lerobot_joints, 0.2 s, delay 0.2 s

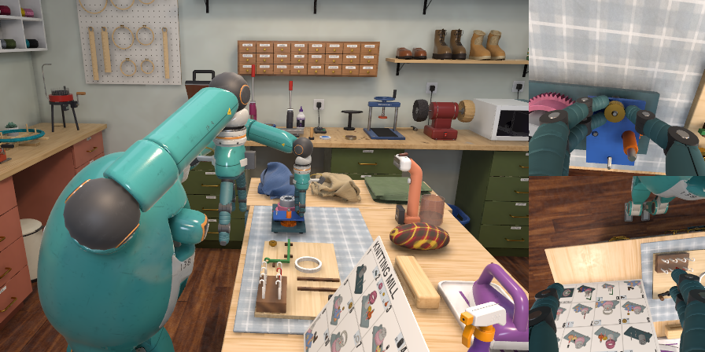R joints 119 88 -59 117 130 -112 -23, 307 -257 1218, 0 0 -100, 0 100 0, 126, tips 0 -75 146, 12 74 147, -12 74 147. L joints 83 95 -77 100 -79 79 -60, 439 441 955, 1 0 -100, 10 -99 0, 20, tips 0 19 145, 12 -18 146, -12 -19 146. Torso joints 468. Base. Camera 435 -990 1540, -9 95 -30, 100 9 1
{"right_j1.pos": 118.5, "right_j2.pos": 88.2, "right_j3.pos": -58.6, "right_j4.pos": 117.2, "right_j5.pos": 130.1, "right_j6.pos": -112.0, "right_j7.pos": -23.3, "right_grip.pos": 100, "right_thumb_x.pos": 0.0, "right_thumb_y.pos": -74.9, "right_thumb_z.pos": 145.6, "right_index_x.pos": 11.5, "right_index_y.pos": 73.7, "right_index_z.pos": 146.7, "right_middle_x.pos": -11.5, "right_middle_y.pos": 73.7, "right_middle_z.pos": 146.7, "left_j1.pos": 83.2, "left_j2.pos": 94.5, "left_j3.pos": -76.6, "left_j4.pos": 99.9, "left_j5.pos": -79.4, "left_j6.pos": 78.5, "left_j7.pos": -60.2, "left_grip.pos": 16, "left_thumb_x.pos": 0.0, "left_thumb_y.pos": 18.8, "left_thumb_z.pos": 144.6, "left_index_x.pos": 11.5, "left_index_y.pos": -17.6, "left_index_z.pos": 146.2, "left_middle_x.pos": -11.5, "left_middle_y.pos": -19.2, "left_middle_z.pos": 146.1, "t1.pos": 467.9, "forward.pos": 0.0, "left.pos": 0.0, "turn_left.pos": 0.0}

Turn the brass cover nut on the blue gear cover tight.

{"right_j1.pos": 118.5, "right_j2.pos": 88.2, "right_j3.pos": -58.6, "right_j4.pos": 117.2, "right_j5.pos": 130.1, "right_j6.pos": -112.0, "right_j7.pos": -23.3, "right_grip.pos": 100, "right_thumb_x.pos": 0.0, "right_thumb_y.pos": -74.9, "right_thumb_z.pos": 145.6, "right_index_x.pos": 11.5, "right_index_y.pos": 73.6, "right_index_z.pos": 146.7, "right_middle_x.pos": -11.5, "right_middle_y.pos": 73.6, "right_middle_z.pos": 146.8, "left_j1.pos": 83.4, "left_j2.pos": 94.6, "left_j3.pos": -76.4, "left_j4.pos": 99.9, "left_j5.pos": -79.2, "left_j6.pos": 78.9, "left_j7.pos": -60.5, "left_grip.pos": 22, "left_thumb_x.pos": 0.0, "left_thumb_y.pos": 22.4, "left_thumb_z.pos": 144.6, "left_index_x.pos": 11.5, "left_index_y.pos": -22.2, "left_index_z.pos": 146.3, "left_middle_x.pos": -11.5, "left_middle_y.pos": -21.3, "left_middle_z.pos": 146.1, "t1.pos": 467.9, "forward.pos": 0.0, "left.pos": 0.0, "turn_left.pos": 0.0}
